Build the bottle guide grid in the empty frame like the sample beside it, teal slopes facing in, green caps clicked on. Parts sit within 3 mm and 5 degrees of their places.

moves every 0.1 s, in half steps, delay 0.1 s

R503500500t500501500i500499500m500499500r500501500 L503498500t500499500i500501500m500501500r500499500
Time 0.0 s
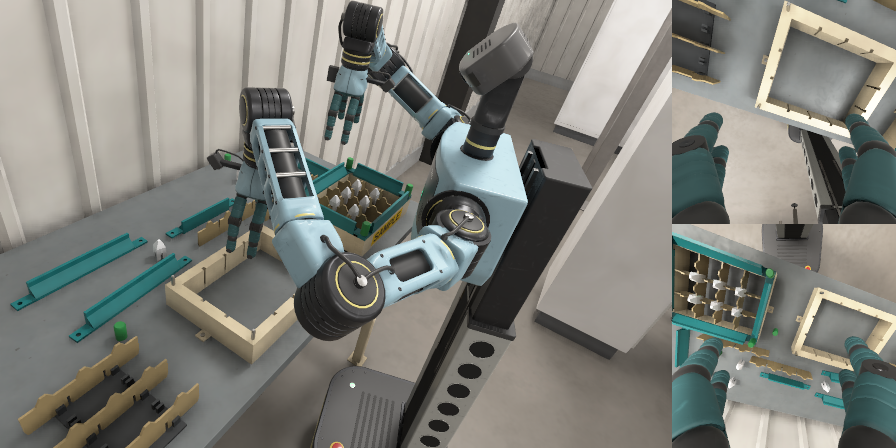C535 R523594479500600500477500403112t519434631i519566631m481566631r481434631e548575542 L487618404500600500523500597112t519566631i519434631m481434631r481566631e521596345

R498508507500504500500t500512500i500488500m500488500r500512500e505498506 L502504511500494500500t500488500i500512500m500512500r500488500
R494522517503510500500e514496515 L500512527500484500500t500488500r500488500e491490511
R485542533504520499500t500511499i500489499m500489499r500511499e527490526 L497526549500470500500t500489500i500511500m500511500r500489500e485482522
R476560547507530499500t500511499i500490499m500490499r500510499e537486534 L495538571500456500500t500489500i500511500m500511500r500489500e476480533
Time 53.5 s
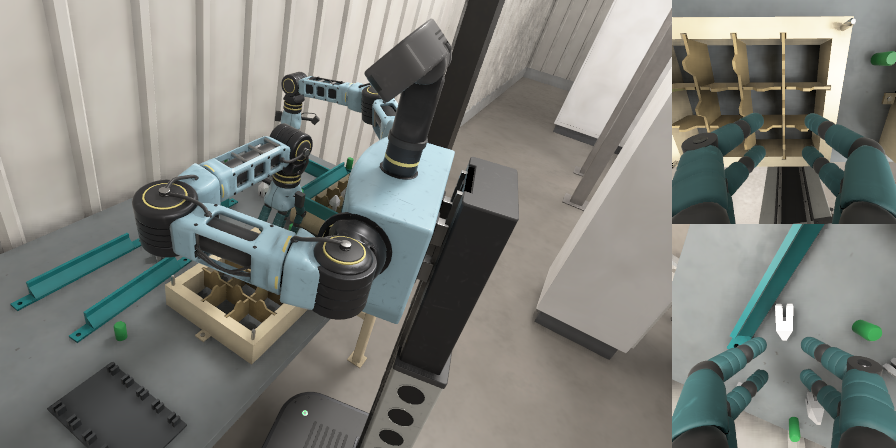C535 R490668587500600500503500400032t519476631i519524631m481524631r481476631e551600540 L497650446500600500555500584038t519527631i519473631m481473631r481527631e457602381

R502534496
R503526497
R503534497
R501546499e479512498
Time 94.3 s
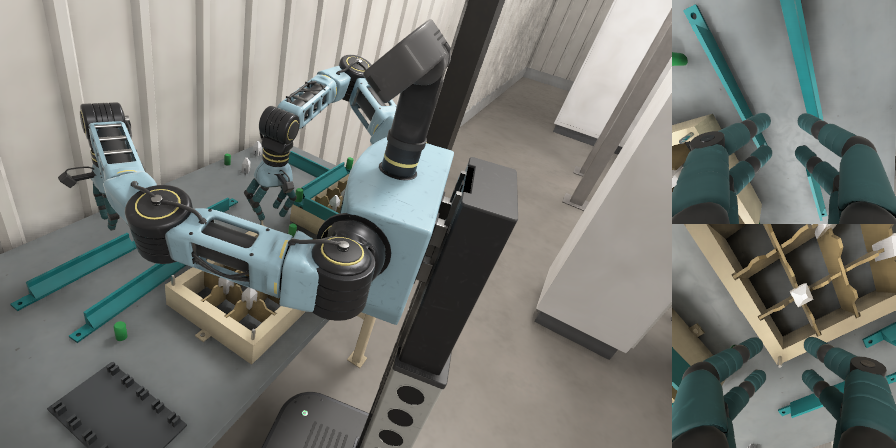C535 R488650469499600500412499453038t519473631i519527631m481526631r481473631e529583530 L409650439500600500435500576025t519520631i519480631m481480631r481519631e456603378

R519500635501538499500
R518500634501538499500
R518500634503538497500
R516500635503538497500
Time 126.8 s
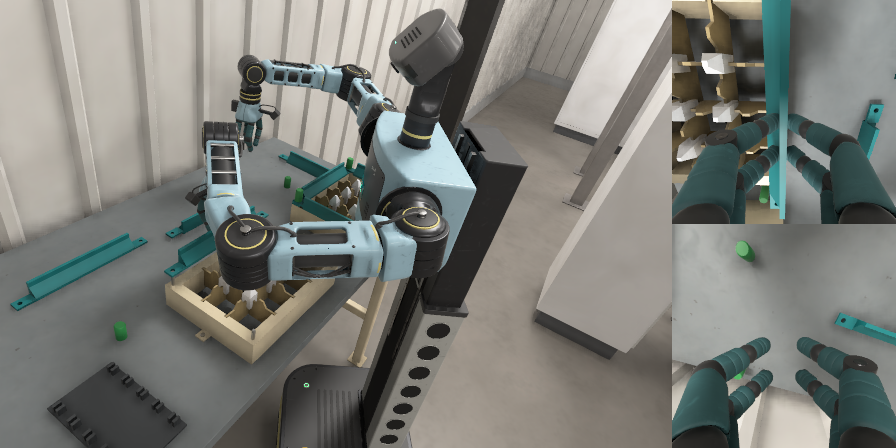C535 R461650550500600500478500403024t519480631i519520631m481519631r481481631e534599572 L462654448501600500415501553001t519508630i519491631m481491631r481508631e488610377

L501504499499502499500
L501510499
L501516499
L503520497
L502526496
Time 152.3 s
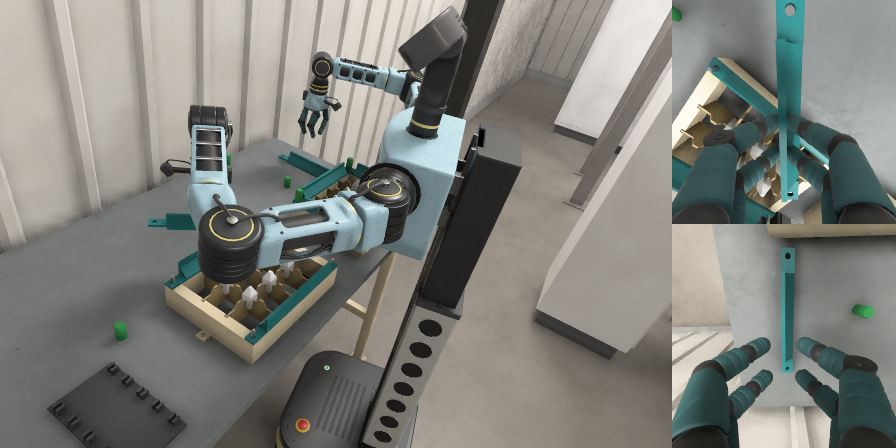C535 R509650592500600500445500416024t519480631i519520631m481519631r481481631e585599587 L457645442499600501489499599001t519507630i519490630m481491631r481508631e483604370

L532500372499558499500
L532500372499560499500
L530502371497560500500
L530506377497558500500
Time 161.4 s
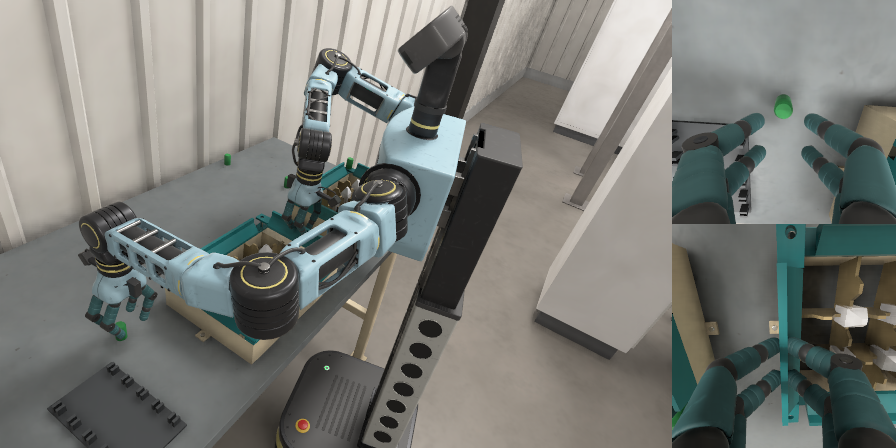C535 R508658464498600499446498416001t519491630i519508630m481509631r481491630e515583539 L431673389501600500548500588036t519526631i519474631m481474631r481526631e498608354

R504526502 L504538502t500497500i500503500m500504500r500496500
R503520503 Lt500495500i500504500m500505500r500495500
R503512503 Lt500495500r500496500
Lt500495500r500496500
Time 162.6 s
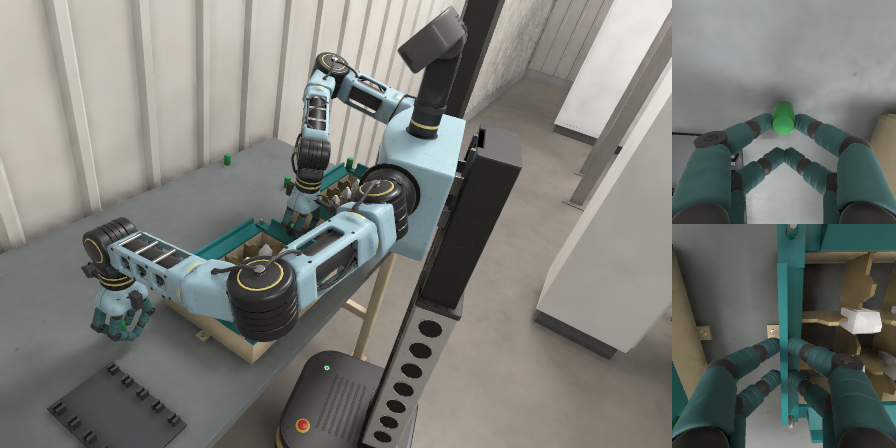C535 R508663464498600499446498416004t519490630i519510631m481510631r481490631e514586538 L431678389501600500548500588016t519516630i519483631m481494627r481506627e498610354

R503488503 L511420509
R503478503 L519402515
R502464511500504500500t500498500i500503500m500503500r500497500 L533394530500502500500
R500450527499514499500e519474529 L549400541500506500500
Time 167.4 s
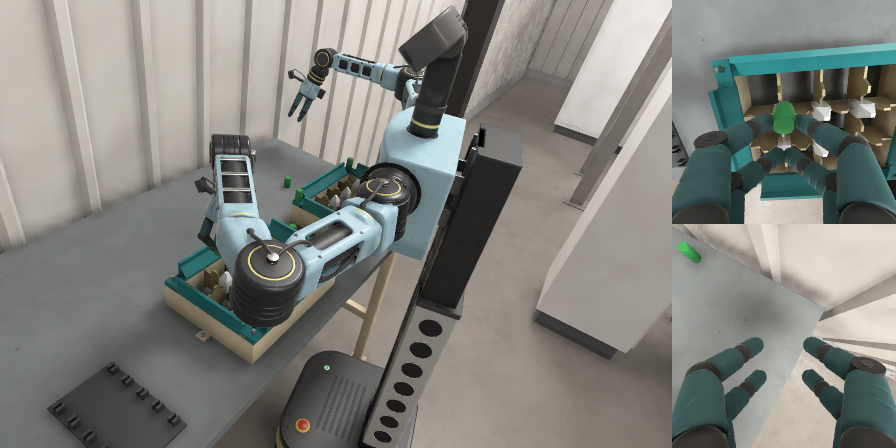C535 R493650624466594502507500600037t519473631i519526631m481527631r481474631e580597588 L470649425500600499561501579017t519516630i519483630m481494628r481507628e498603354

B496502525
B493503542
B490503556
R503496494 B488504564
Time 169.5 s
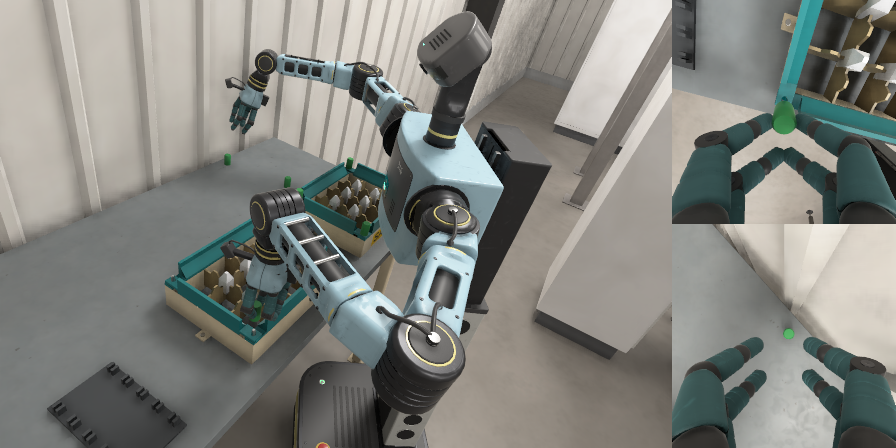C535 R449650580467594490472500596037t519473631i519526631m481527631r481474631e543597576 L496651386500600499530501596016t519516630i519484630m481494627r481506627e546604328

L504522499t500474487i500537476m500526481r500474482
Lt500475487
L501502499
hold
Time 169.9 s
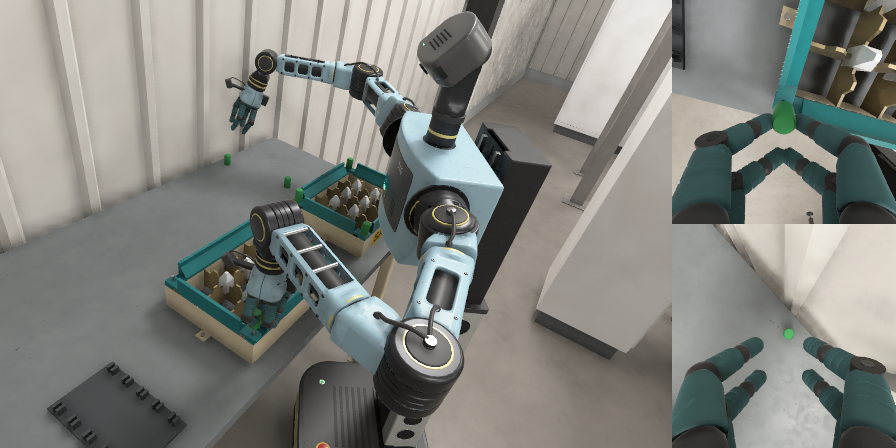C535 R449650580467594490472500596037t519473631i519526631m481527631r481474631e543597576 L497656386500600499530501595015t519515630i519484630m481495627r481505627e547605328

hold
R496518501 L501508499t500479490i500533481m500522486r500479487
R490538504 L502514496499500499500t500481492i500530484m500518489r500482490
R493554504 L502520496t500483493i500527486m500516491r500485491
R496558504 L500520497t500485494i500525488m500514493r500487493
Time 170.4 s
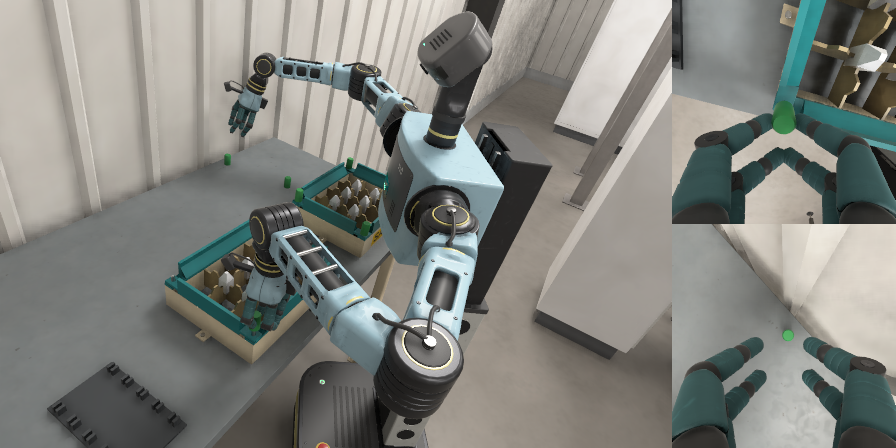C535 R448654581467594490472500596037t519473631i519526631m481527631r481474631e542598576 L497657385500600499530501595015t519515630i519484630m481495627r481505627e547605328

R494560503 L501520499i500523489m500513494r500488494
R491560505 L503520500t500486495i500522490m500512494r500489494
R493562504 L503520497t500487495m500511494r500490495
R497562503 L501522499i500521491
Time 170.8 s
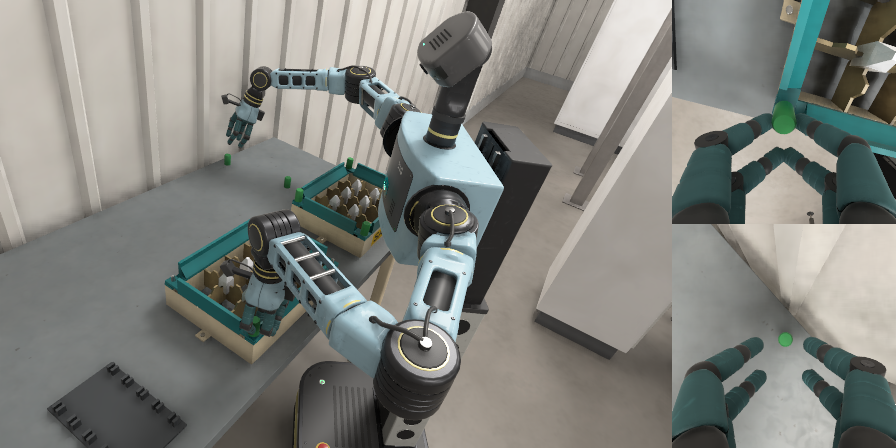C535 R446665582467594490472500596037t519473631i519526631m481527631r481474631e539600575 L497661385501600499530501595016t519516631i519484630m481494628r481506627e547606328

R501566499 L501518499m500510495
R501570499t500507499i500495500m500494500r500505500 L501518499t500487496i500520491r500491495
R500560497t500503500i500499500m500498500r500502500 L501518499
R500546497t500506498i500492498m500492498r500508498 L501516499t500489496
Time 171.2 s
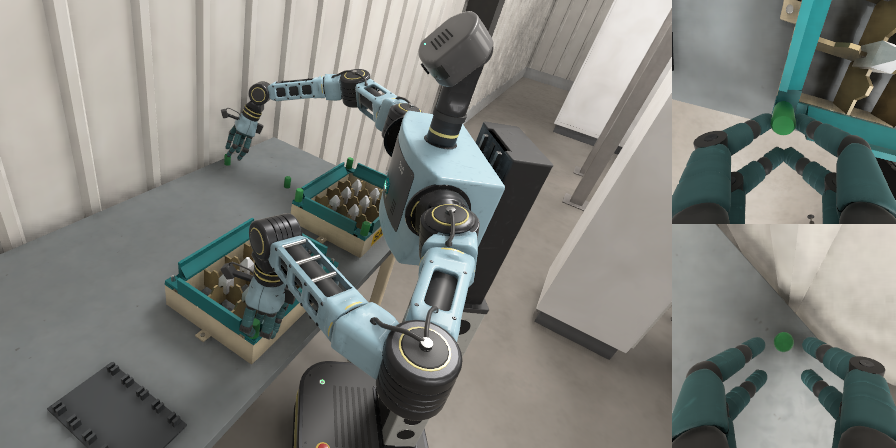C535 R446677582467594490472500596031t519476631i519524631m481524631r481476631e536602573 L497663385499600499530501596015t518515630i519484630m481494628r481506628e547607328

R500524497t500505500i500496500m500495500r500504500 L503506497t500488495i500520492m500509495
L503498497
Rt500503501i500498501m500497501r500503501 L503496497t500488496i500520493
Rt500504501i500497501m500496501r500503501
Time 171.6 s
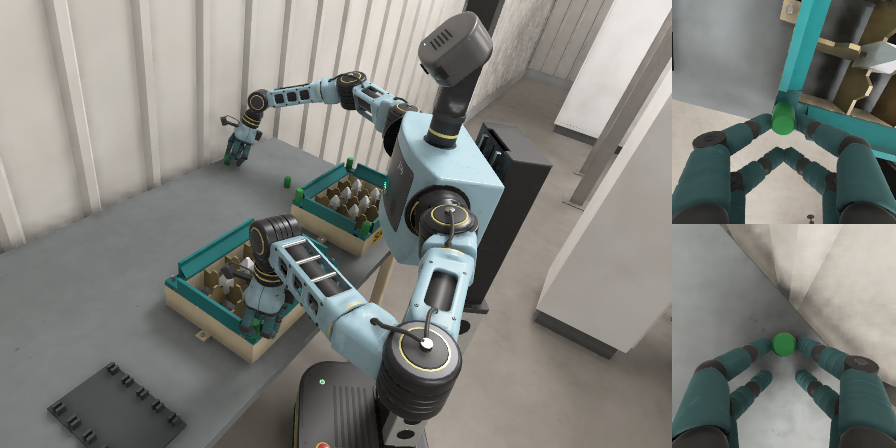C535 R446682582467594490472500596022t519482631i519520630m481519631r481480631e535604573 L497662385500600499530501596016t518515630i519483630m481494628r481506627e547607328

Rt500503500i500496500m500496500r500504500
Rt500502499i500497499m500497499 L501500499
Rt500506497i500490496m500491496r500509496
Rt500512495i500482493m500484493r500516493 Lt500490497i500515495m500507497r500493497
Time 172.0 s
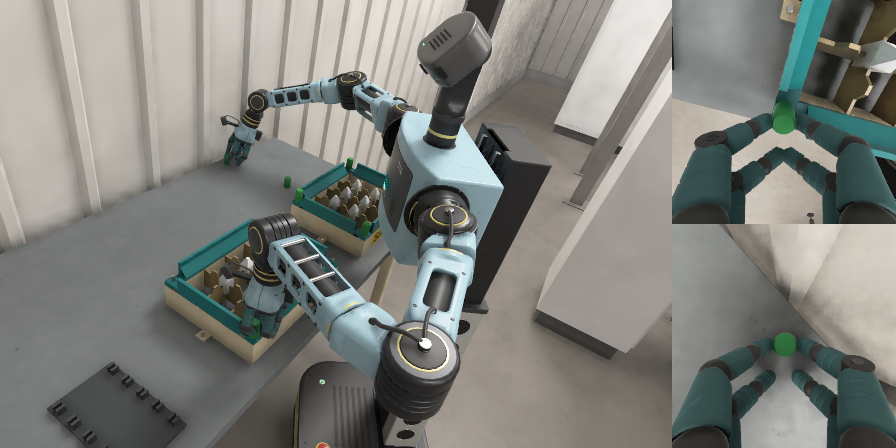C535 R446681582467594490472500596019t519483631i519519631m481515631r481484631e535604573 L497662385500600499530501595016t518516630i519484631m481494628r481506627e547607328

R503488497t500519491i500471485m500475486r500525486 Lt500497499i500505498m500502499r500498499
R503474497500498500500t500525487i500463478m500472482r500528482 Lt500501500i500499500m500499500r500501500
R503452494500496500500i500463477m500476483r500524484 L501498499t500503500i500497500m500497500r500503500
R506430486500494500500t500525487i500462476m500475483r500525483e515476508 L501494499t500505500i500495500m500495500r500505500e497500500
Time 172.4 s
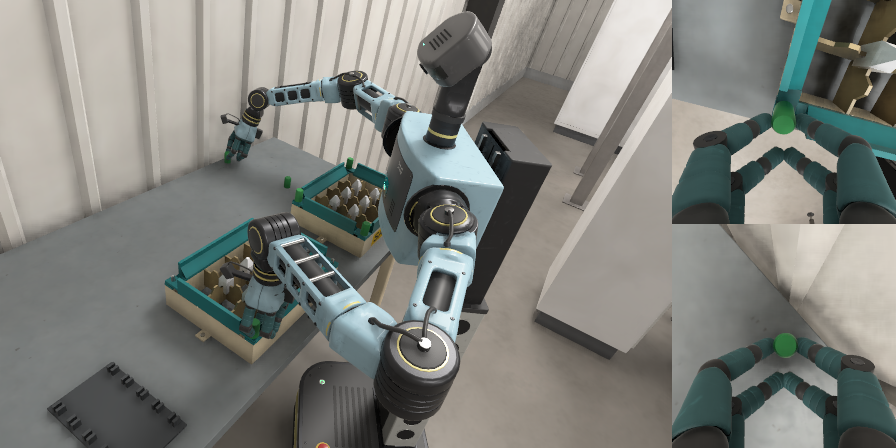C535 R446679582467594490471500596015t519486630i519517630m481504626r481494626e536604573 L497662385501600499530501595019t518517631i519482631m481493628r481507628e547607328

R514414468500488500500 L501486499t500506500i500494500m500489502r500511502e499492499
R522404447500478500500 L503476500t500503500i500497500m500488502r500511502e497492500
R528412425500468500500 L503460506500504500500m500490502r500510502
R535428408500460500500 L499448517500512500500t500504500i500496500m500490501r500510501
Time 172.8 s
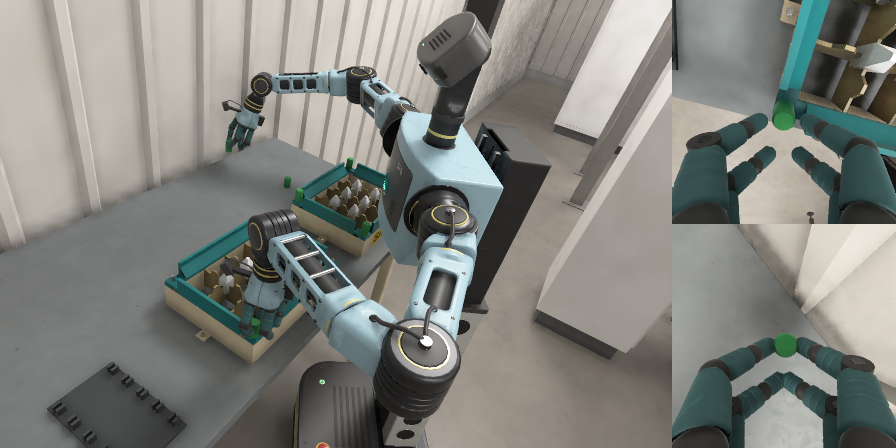C535 R448665576467594488463500593015t519486630i519517630m481504626r481495626e541600575 L497659385501600499530501595029t518522631i519477631m481483630r481517629e547606328

R538448394499454499500 L493450545501530501500r500508501
R542464387499450499500 L487460575501546501500i500497500m500495501
R544476383499448499500 L485474596500558500500r500503501
R543484381499446499500 L484486603500562500500
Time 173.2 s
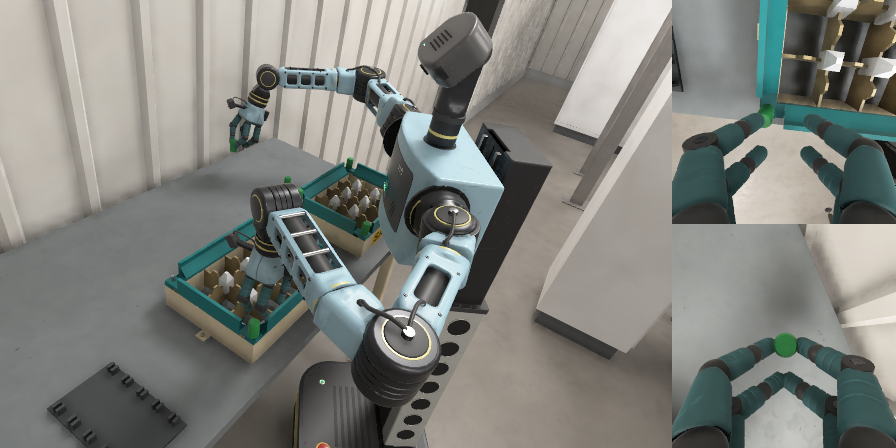C535 R455656557472594480439499580015t519486630i519517630m481504626r481495626e546599577 L495651394500600499547501588036t518526631i519474631m481475631r481525630e540605331

R544492380499446499500 L483494606501564499500m500499500
R544496377499446499500 L485498604503564500500
R547498377499446499500 L487498594503560500500
R545500379497446497500e472488490 L490500580501552501500
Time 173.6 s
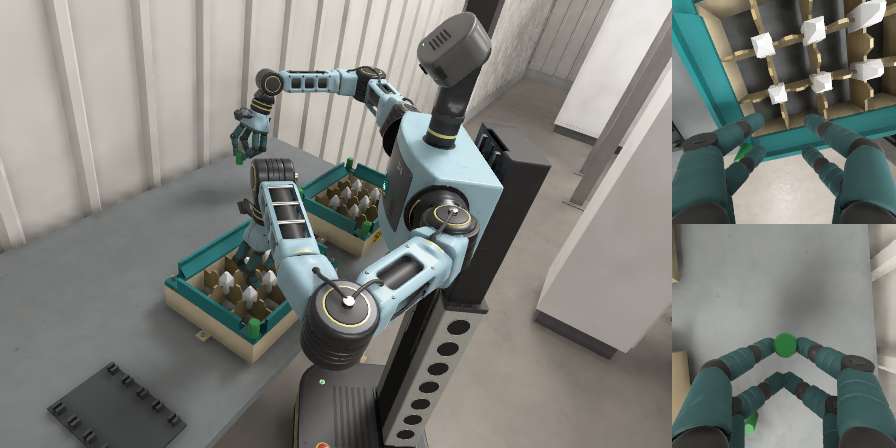C535 R462654537480594473418499557015t519486630i519517630m481504626r481495626e546599577 L491650413501600499577500564037t518526631i519474631m481474631r481527631e523606342

R545498379497448497500e464484487 L494500561501538501500
R544498377499448499500 L496500542501526501500
R546500376497446500500 L499500523503514500500
R546502376497446500500
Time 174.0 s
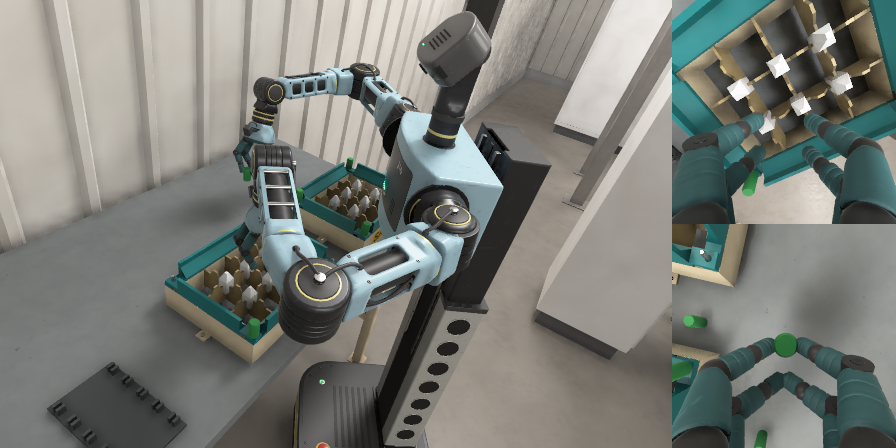C535 R470654516490594468404499528015t519486630i519517630m481504626r481495626e541597575 L490650423500600499590500544037t518526631i519474631m481473631r481527631e514607352

R546502376499446499500
R543504378499448499500e429484462
R541506388499452499500e432484459
R536508404497458500500e439486458
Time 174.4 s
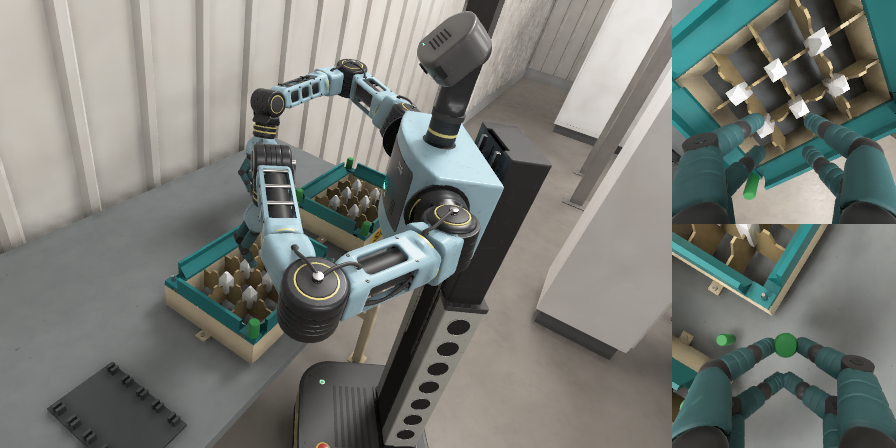C535 R478655495501594466400500497015t519486630i519517630m481504626r481495626e531595570 L490650424500600500590500543037t518526631i519474631m481473631r481527631e514607353

R528512427497468500500
R520512451497480500500
R512508472
R508504488500496500500 L501498501
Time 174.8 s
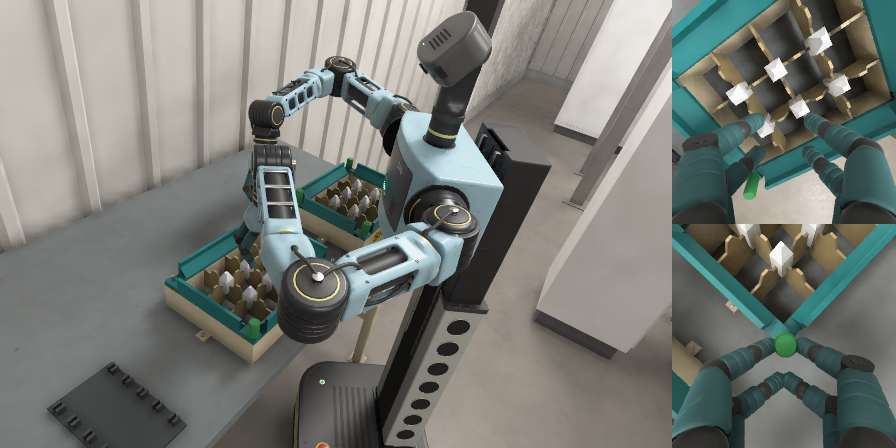C535 R482657483507594466402500479015t519486630i519517630m481504626r481495626e522593564 L490650424500600500590500543037t518526631i519474631m481473631r481527631e514607353

R503500497500498500500
hold
hold
R503508500500500503500t500524488i500462475
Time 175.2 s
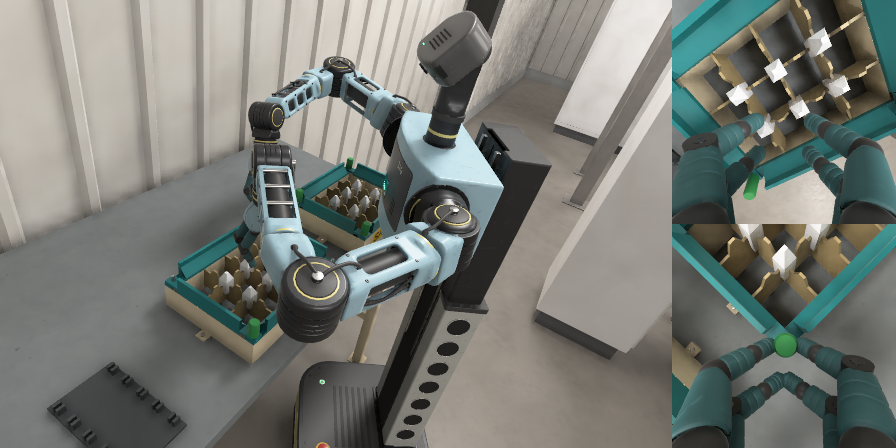C535 R482657482508594466402500478015t519486630i519517630m481504626r481495626e521593563 L490650424500600500590500543037t518526631i519474631m481473631r481527631e514607353

R504514499498502504500
R504520499498502504500
R501522499
R501522499
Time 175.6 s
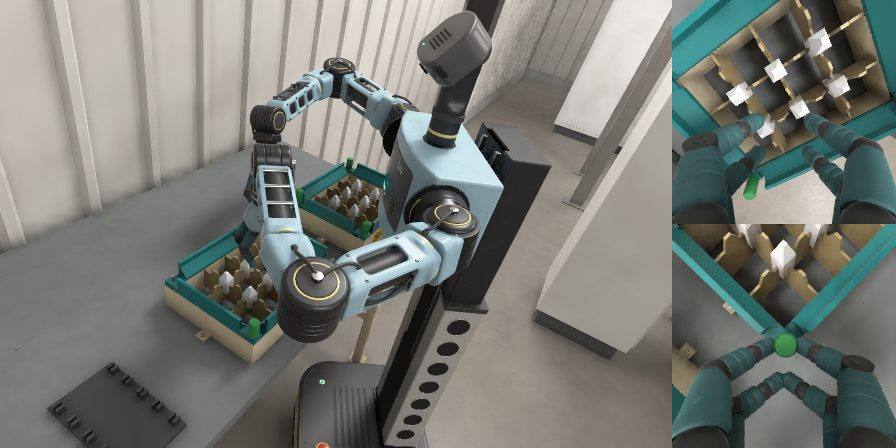C535 R483660482506594466402498479015t519486630i519517630m481504626r481495626e522594564 L490650424500600500590500543037t518526631i519474631m481473631r481527631e514607353

R501520499
R501518499
R503520500
R503518500
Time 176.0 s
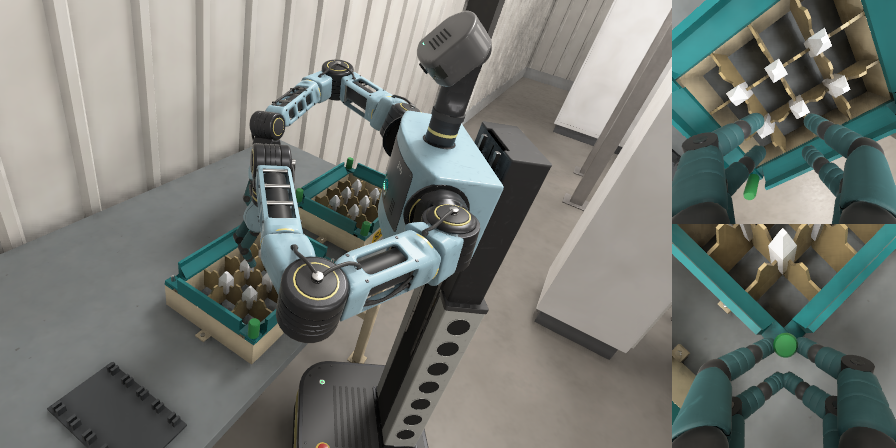C535 R482664482506594465402498479015t519486630i519517630m481504626r481495626e521596564 L490650424500600500590500543037t518526631i519474631m481473631r481527631e514607353

R503516500
R503516500
R503514500503500500500
R503506500t500525487i500463477
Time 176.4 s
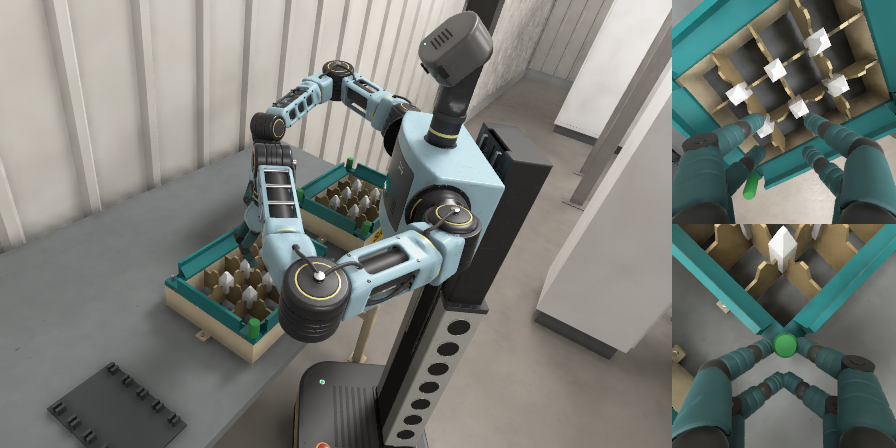C535 R482664482505593464402497479015t519486630i519517630m481504626r481495626e521596564 L490650424500600500590500543037t518526631i519474631m481473631r481527631e514606353

R503496500
hold
hold
hold
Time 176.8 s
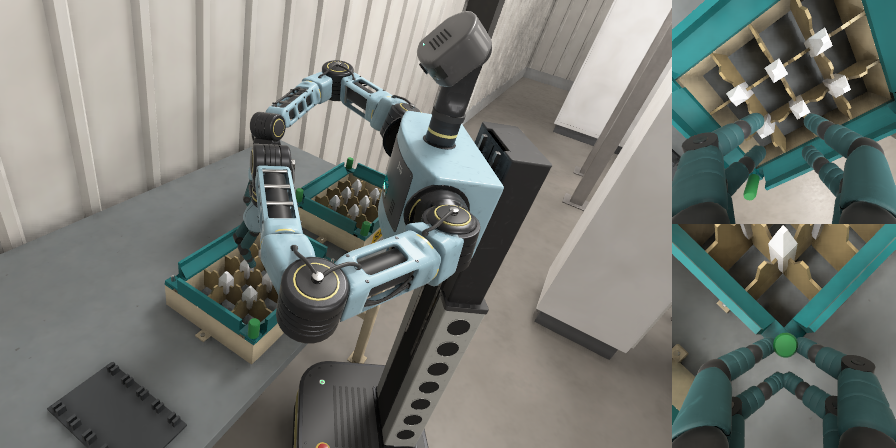C535 R482664482505594465402498479015t519486630i519517630m481504626r481495626e521596564 L489650424501600500590500543037t518526631i519474631m481473631r481527631e514607353

Rt500519491i500470485m500481488r500519489
Rt500507498i500489497m500493497r500507497
Rt500499500i500501500m500501500r500499500
Rt500497500i500503500m500503500r500497500
R501500499t500495500i500504500m500504500r500496500
hold
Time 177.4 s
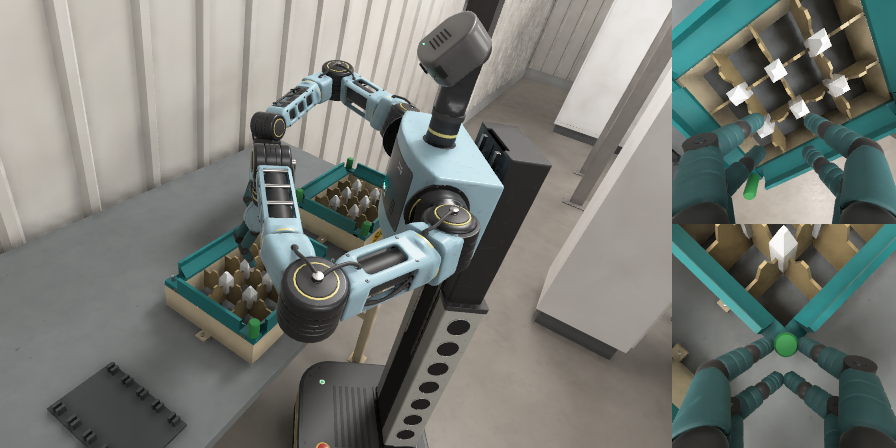C535 R483664482505594466402498479021t519483630i519520631m481507627r481492627e521596564 L490650424500600500590500543037t518526631i519474631m481473631r481527631e514607353

Rt500498500m500506501r500495501
Rt500498500i500500499m500509502r500492502
Rt500498501i500499500m500510503r500491503
R503496500t500498501i500500501m500509503r500492503
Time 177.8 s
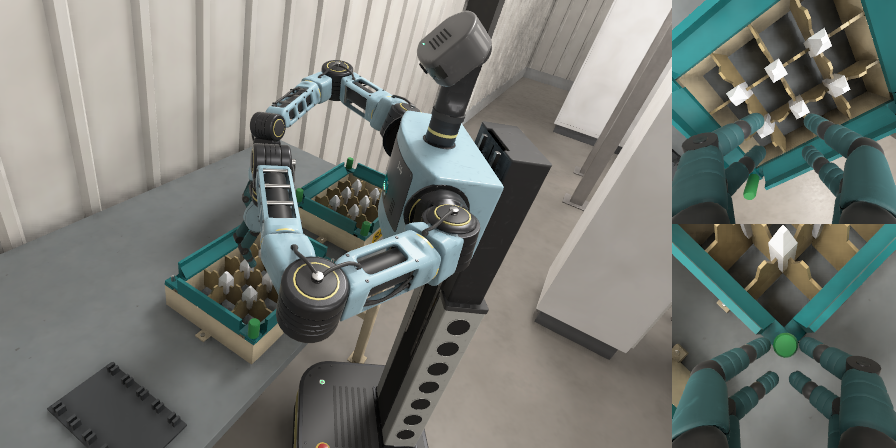C535 R482664482505594466402498479026t519480630i519522631m481514628r481485628e521596564 L490650424500600500590500543037t518526631i519474631m481473631r481527631e514607353

R501492499i500501501r500494502
R501482499t500499500m500504501
R500472500
R496456507503500500500
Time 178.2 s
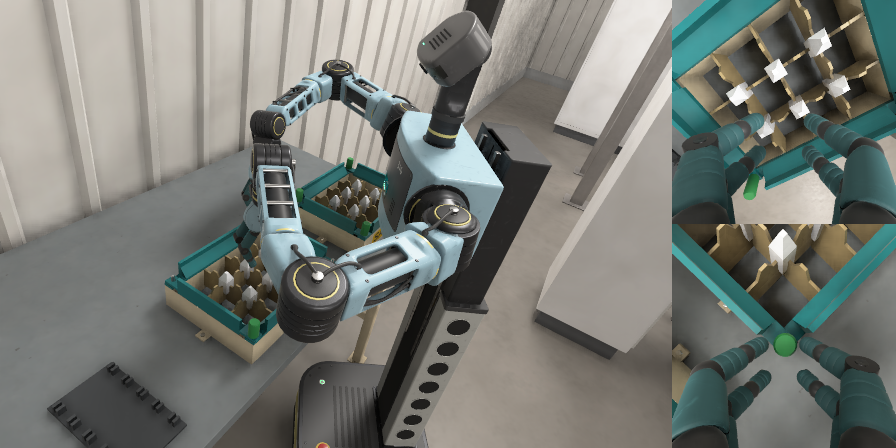C535 R482662482505594466402498479028t519478631i519522631m481521631r481479631e521596564 L490650424500600500590500543037t518526631i519474631m481473631r481527631e514607353

R482444516504500502500t500496500i500504499m500505500r500495500e502474496 L501500501
R459442538510500502500 L498500515500504500500
R434452558515498502500i500503500 L492500535500508500500
R417468572520498501500 L482498560501512501500
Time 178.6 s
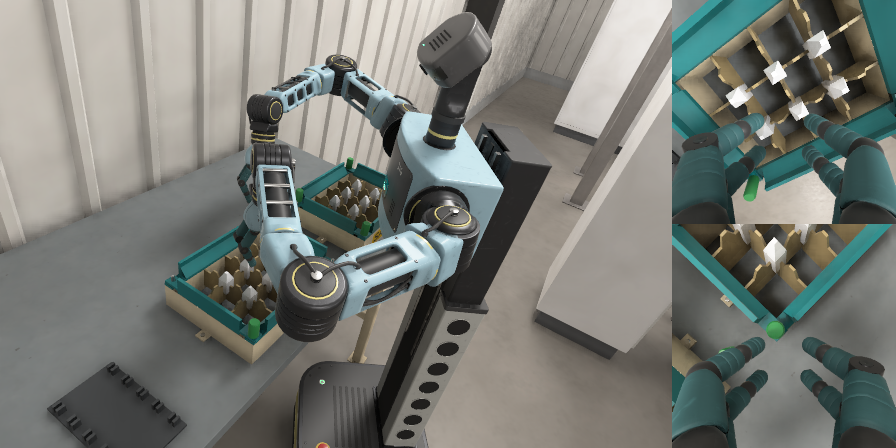C535 R478653486504595469402498479035t519474631i519525631m481525631r481475631e522592564 L489650425501600500591500542037t518526631i519474631m481473631r481527631e513607353

R408482580523498504500 L476498583501514501500
R406492581523500504500 L471498601501516501500
R406496581524500505500 L471500609500518500500
R406498581524498505500e466490463 L474500604501518501500
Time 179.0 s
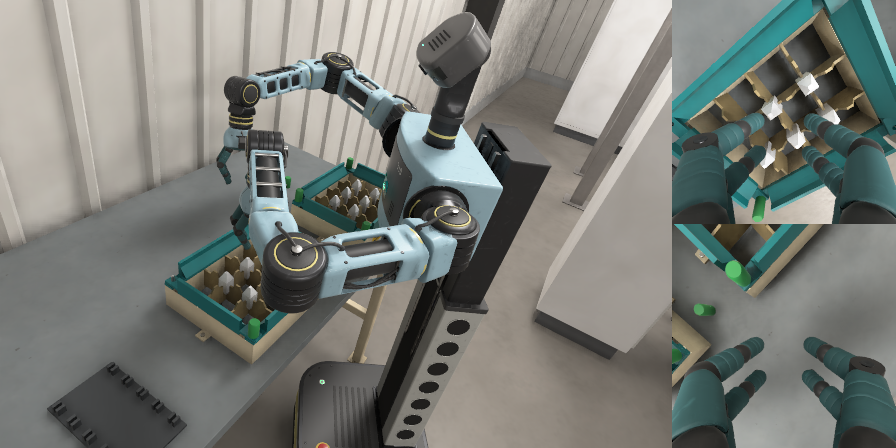C535 R461650500504598481403499477036t519474631i519526631m481526631r481474631e519590561 L484650440501600500594499534037t518526631i519473631m481473631r481527631e506607365

R408498580524498505500 L477500590501516501500
R417498572521498505500 L482498569503512503500
R428498561520500506500 L488498546503508503500
R446500548515500505500 L493498525
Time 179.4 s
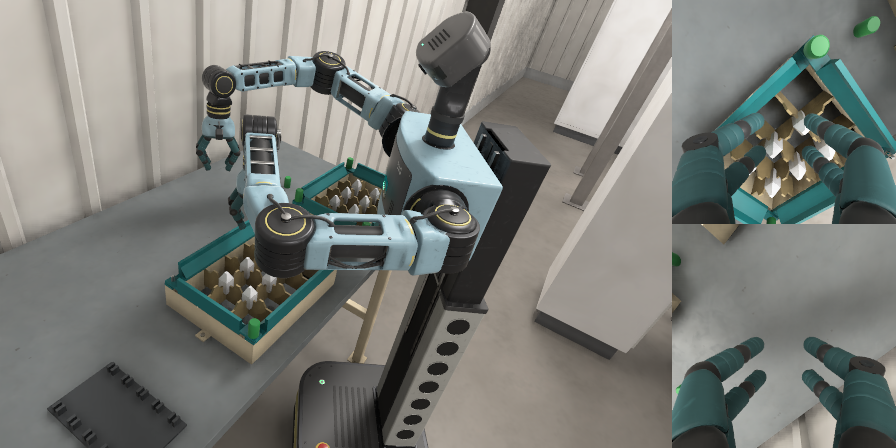C535 R445650514502600493403500476036t519474631i519526631m481527631r481474631e513589554 L480650455501600500597499526037t518526631i519473631m481473631r481527631e501605382

R463500534513500505500 L500500508501502501500
R481500518
hold
hold
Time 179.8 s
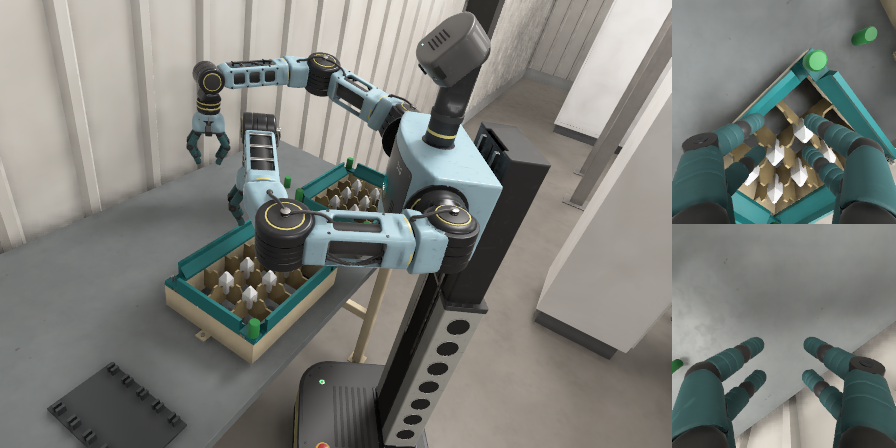C535 R439650520500600499403500476036t519474631i519526631m481527631r481474631e510589550 L479650458500600500597500524037t518526631i519473631m481473631r481527631e501605385

R501498499 L503498500
hold
L501498499 B500500499
B499502492
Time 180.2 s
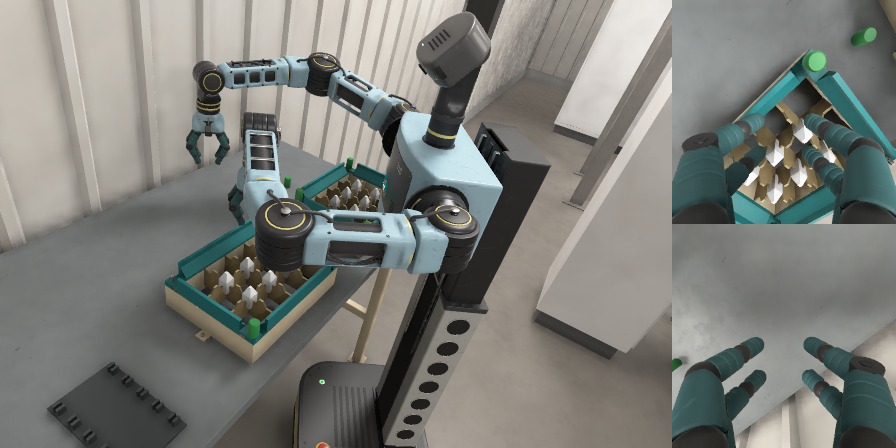C535 R439650520500600500403500476036t519474631i519526631m481527631r481474631e510589550 L479650458500600500597500524037t518526631i519473631m481473631r481527631e501605385

B496505479
B493508463
B491511450
R506496500500500500500 B490514439
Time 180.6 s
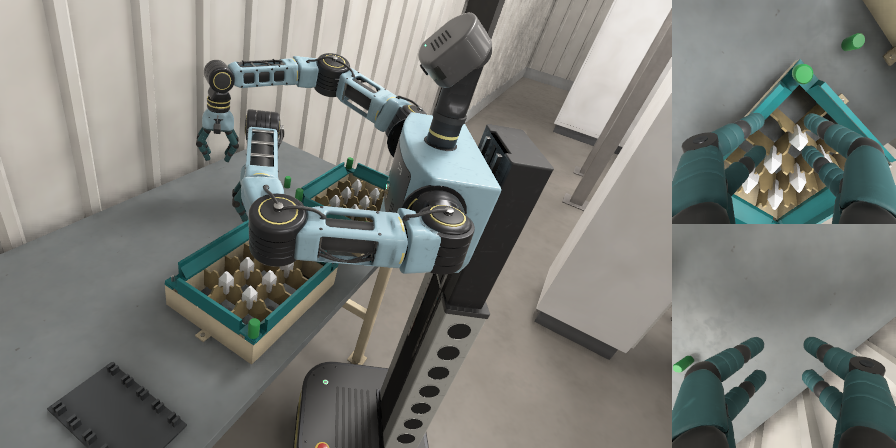C535 R446650529500600500401500484036t519474631i519526631m481527631r481474631e517589552 L481650463500600500599500517037t518526631i519473631m481473631r481527631e499605388

B488516431
B487517427
B488517427
B489516430
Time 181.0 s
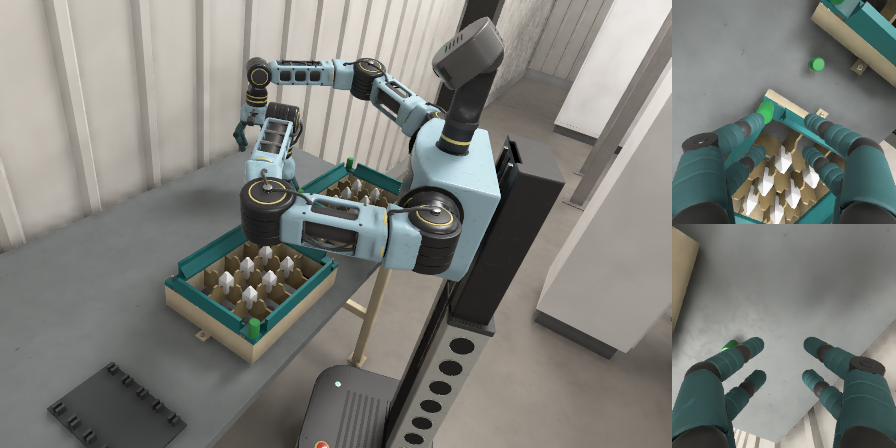C535 R469650548500600500400500504036t519474631i519526631m481527631r481474631e542589557 L491650477500600500600500497037t518526631i519473631m481473631r481527631e493605399

B489514436
R500500497 B490512447
B493509460
B496506475
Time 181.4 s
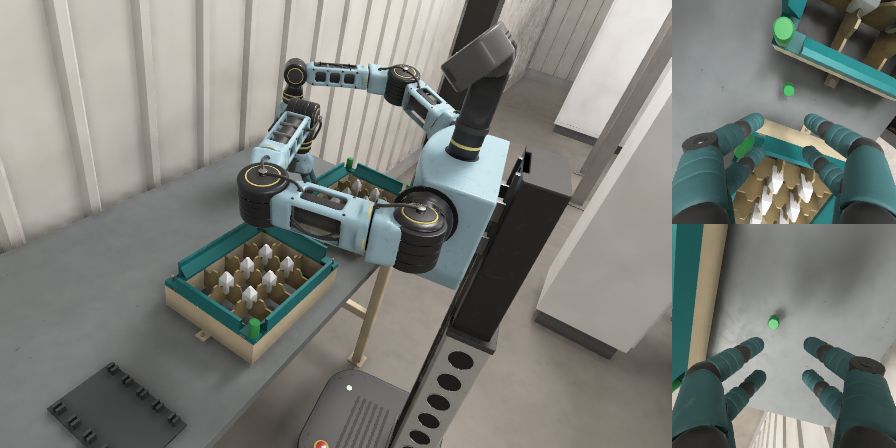C535 R492650561500600500402500521036t519474631i519526631m481527631r481474631e567589557 L501650487500600500598500479037t518526631i519473631m481473631r481527631e489605411

B498502489
hold
hold
hold
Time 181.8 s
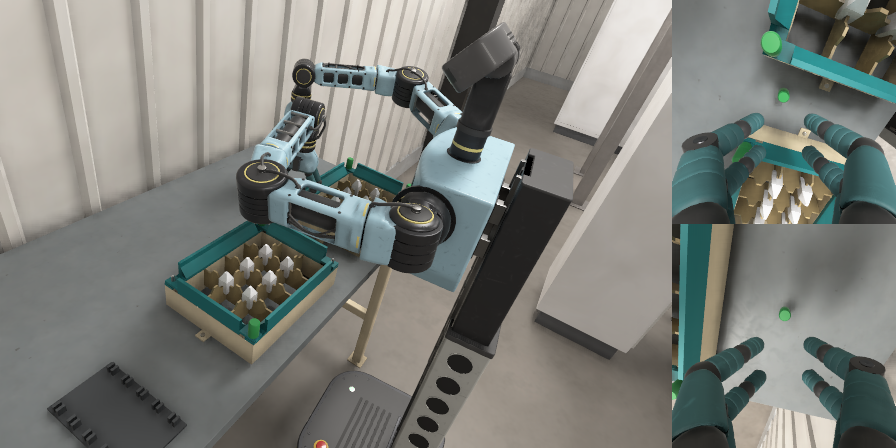C535 R496650563500600500403500524036t519474631i519526631m481527631r481474631e573590556 L503650489500600500597500476037t518526631i519473631m481473631r481527631e489605415

hold
hold
hold
hold
L500518494
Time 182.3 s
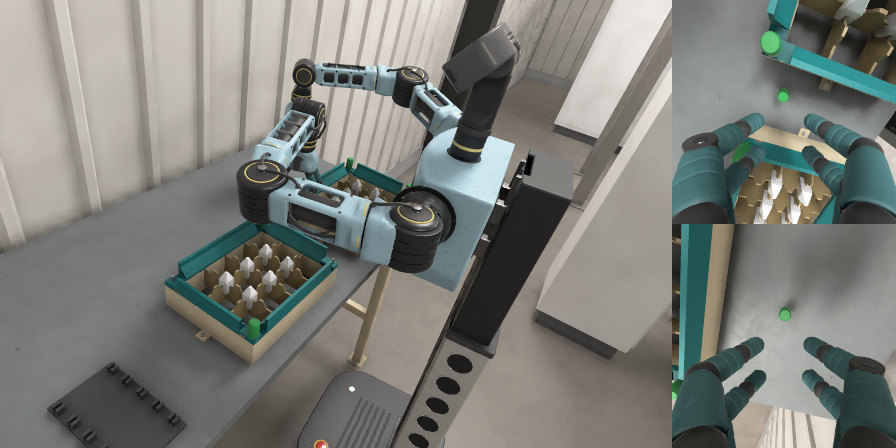C535 R496650563500600500403500524036t519474631i519526631m481527631r481474631e573589556 L503650489500600500597500476037t518526631i519473631m481473631r481527631e488605414

L499540493
L499568490
L497584491
L499588493500498500500
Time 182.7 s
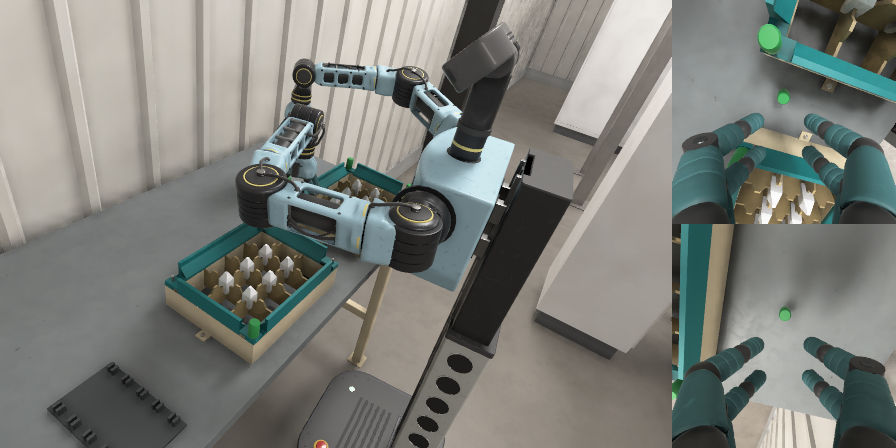C535 R496650563500600500403500524036t519474631i519526631m481527631r481474631e573589556 L503656489500600500597500476037t518526631i519473631m481473631r481527631e488608414

L500582494
L502574496
L502568496t500495500i500506500m500506500r500494500
L502556496t500498500i500502500m500502500r500498500
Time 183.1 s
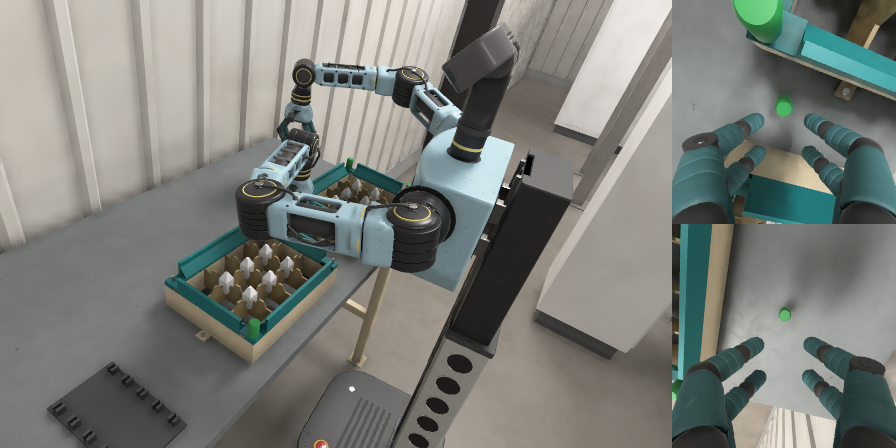C535 R496650563500600500403500524036t519474631i519526631m481527631r481474631e573589556 L503671488500600499597499477037t518526631i519473631m481473631r481527631e489614413

L500542497t500495499i500509498m500508498r500491498
L500524497t500496500i500505500m500505500r500495500
hold
Lt500497501i500503501m500503501r500497501
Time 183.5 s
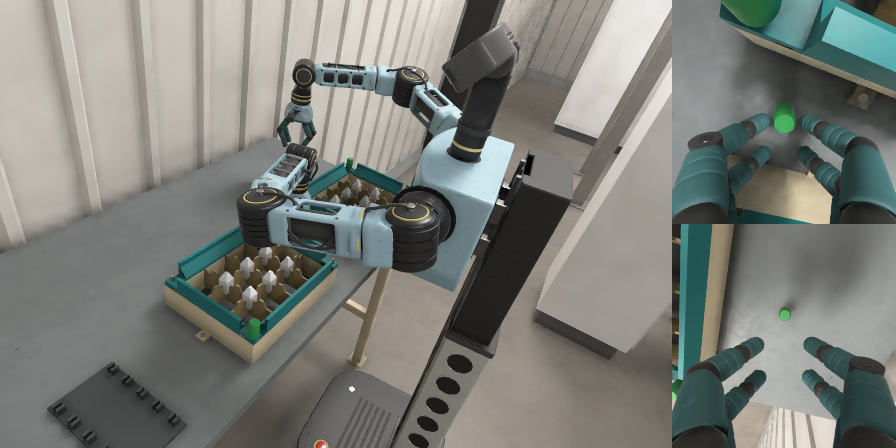C535 R496650563500600500403500524036t519474631i519526631m481527631r481474631e573589556 L502679488500600499597499477025t518521630i519480630m481480630r481520630e490618413

Lt500496500i500504500m500504500r500496500
Lt500499500i500501500m500501500r500499500
Lt500494498i500510497m500510497r500490497
L502488496t500485494i500523490m500522490r500478490
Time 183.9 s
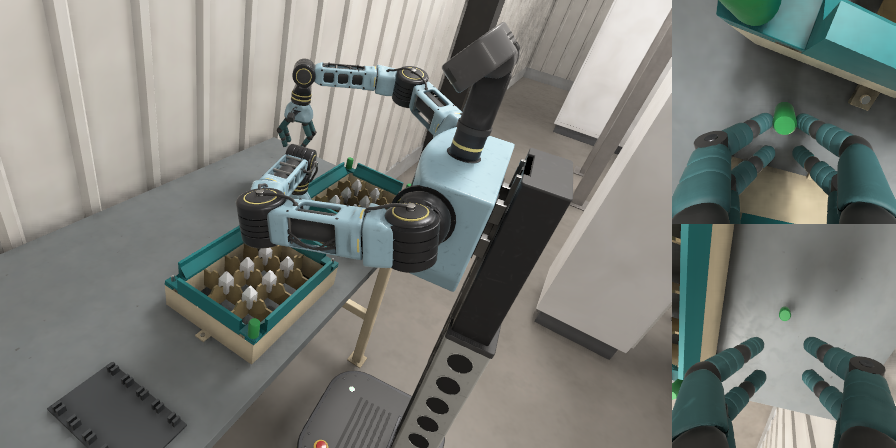C535 R496650563500600500403500524036t519474631i519526631m481527631r481474631e573589556 L502680488500600500597500477020t518518631i519482631m481483631r481517631e490618413

L502474496t500476488i500535479m500533480r500467480
L500450497t500475487i500536477m500528481r500472481
L500428497t500474487i500538476r500474482
L497402494m500525483
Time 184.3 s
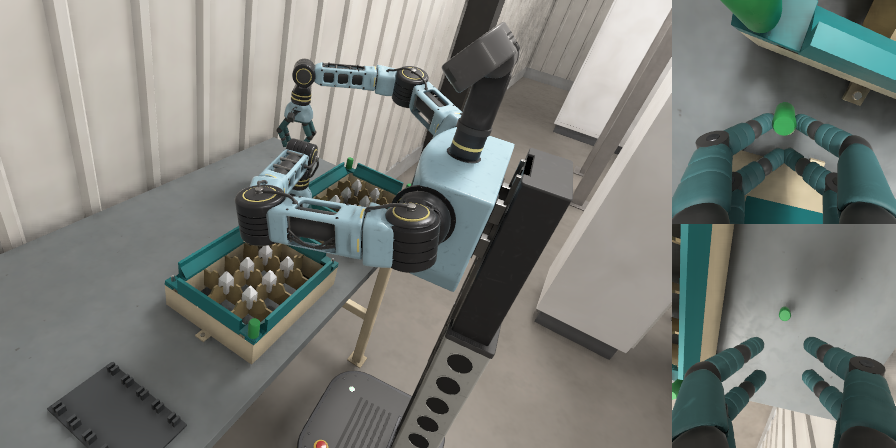C535 R496650563500600500403500524036t519474631i519526631m481527631r481474631e573589556 L502674488500600500597500477015t518516630i519485631m481495626r481505627e489617412

L493384487t500475488
L480384472500502500500
L468398454
L446434430
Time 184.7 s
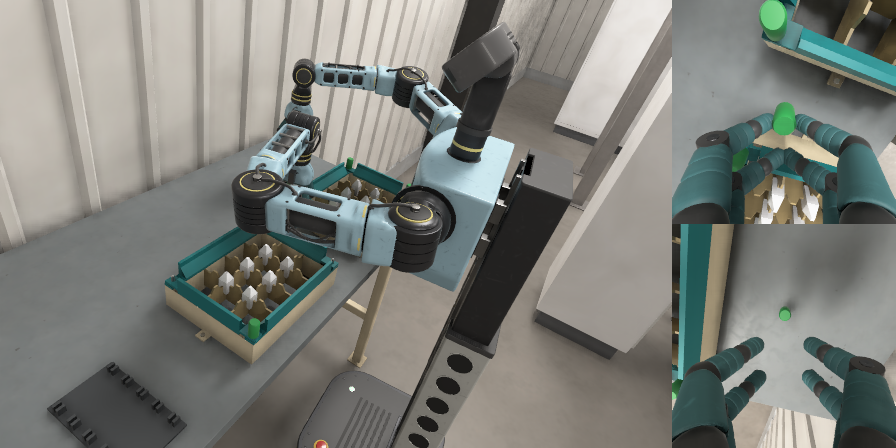C535 R496650563500600500403500524036t519474631i519526631m481527631r481474631e573589556 L500655485500600501597500477015t518516630i519485631m481495626r481505627e487608410

L431468411
L422490398497502500500
L418498394
L419500392499504499500
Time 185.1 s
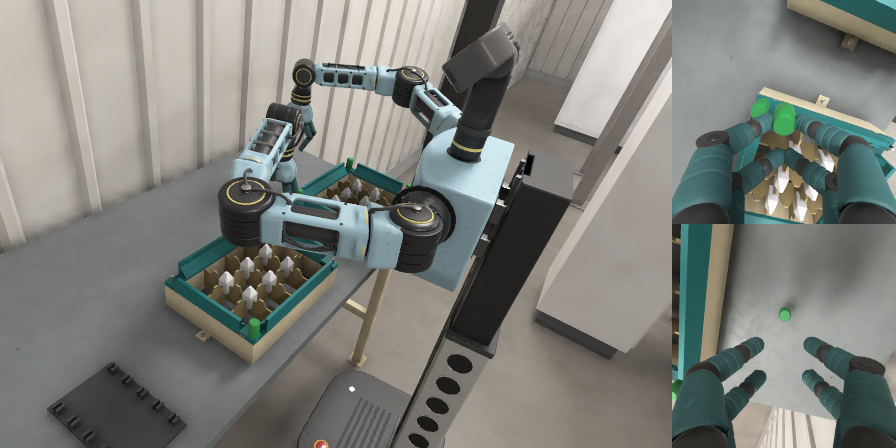C535 R496650563500600500403500524036t519474631i519526631m481527631r481474631e573589556 L489649470500600500597500475015t518516630i519485631m481495626r481505627e484605396

L419500392
L419500392
L418500394499502501500
L418500394499504501500
